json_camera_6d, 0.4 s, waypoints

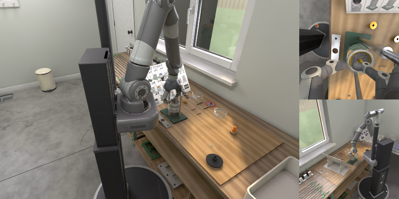R 143 16 1183, 0 85 53, 82 -30 48, 14, tips 0 -20 158, 30 124 157, 0 17 160, -30 124 158. Base. Camera 780, 0 -85 -53
{"arm": {"position": [0.143, 0.016, 1.183], "rotation": [-0.571, -0.436, 0.695, 0.821, -0.302, 0.485], "gripper": 0.014, "thumb": [0.000, -0.020, 0.158], "index": [0.030, 0.124, 0.157], "middle": [0.000, 0.017, 0.160], "ring": [-0.030, 0.124, 0.158]}, "base": [0.000, 0.000, 0.000]}

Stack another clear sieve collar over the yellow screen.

{"arm": {"position": [0.148, -0.003, 1.177], "rotation": [-0.571, -0.436, 0.695, 0.821, -0.302, 0.485], "gripper": 0.024, "thumb": [0.000, -0.028, 0.158], "index": [0.030, 0.124, 0.157], "middle": [0.000, 0.025, 0.160], "ring": [-0.030, 0.125, 0.157]}, "base": [0.000, 0.000, -0.001]}
